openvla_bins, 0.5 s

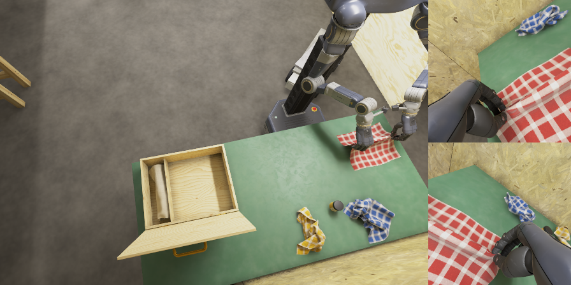R 758 11 1206, 9 39 92, 24 89 -40, 0, tips 15 47 122, 23 57 125, 4 55 125, -12 50 122, -27 52 109. L 966 -37 1243, -7 44 90, -28 -87 40, 0, tips 16 -44 122, 21 -59 125, 5 -58 124, -13 -55 122, -28 -56 109. Base. Camera 2060, 0 -39 -92

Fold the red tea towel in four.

128 110 89 130 128 128 0 128 128 128 128 128 128 128 128 128 128 128 128 128 128 128 130 109 82 132 128 132 0 128 127 128 128 129 127 128 129 128 128 129 127 128 128 128 128 128 128
